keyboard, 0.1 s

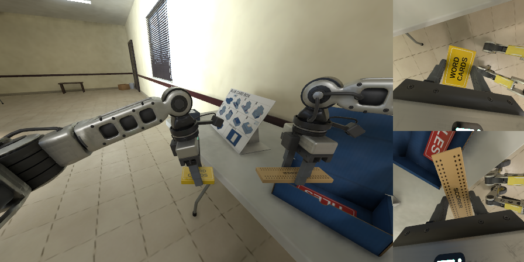R 259 259 299, 0 100 0, 0 0 -100, 50. L 4 276 316, 24 97 0, 0 0 -100, 58. Base. Camera 412, 0 42 91, 100 0 0

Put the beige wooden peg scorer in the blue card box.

R> x2 L> x2 B 6 -1 -2.6
